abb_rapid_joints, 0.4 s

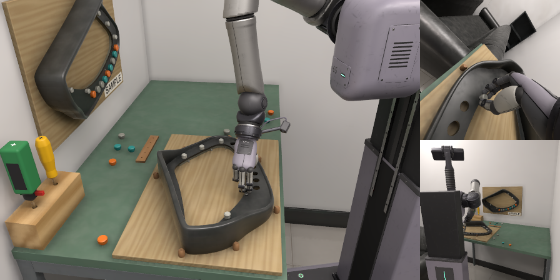R joints 120 -8 19 125 -30 32 -23, 336 44 50, 0 -1 -100, 41 91 -1, 8, tips 13 28 104, 20 49 105, 5 49 105, -8 35 50. Torso joints 806. Base. Camera 516 745 583, -11 -86 -49, -99 14 -1
MoveAbsJ [120.1,-8.2,19.0,125.3,-30.0,32.5,-22.6], vmax, fine, tool0;
g_MoveTo 8.5;
Set_thumb [12.7,27.7,104.2];
Set_index [19.9,48.6,105.5];
Set_middle [5.0,49.1,105.3];
Set_ring [-8.4,35.0,49.9];
Set_torso [806.1];
Set_base [0.0,0.0,0.0];

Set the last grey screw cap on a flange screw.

MoveAbsJ [119.6,-8.4,18.9,125.0,-29.9,32.8,-22.7], vmax, fine, tool0;
g_MoveTo 0.0;
Set_thumb [13.0,33.1,103.3];
Set_index [19.2,45.2,104.4];
Set_middle [5.0,46.5,104.3];
Set_ring [-8.4,35.1,49.8];
Set_base [-0.1,0.0,0.0];
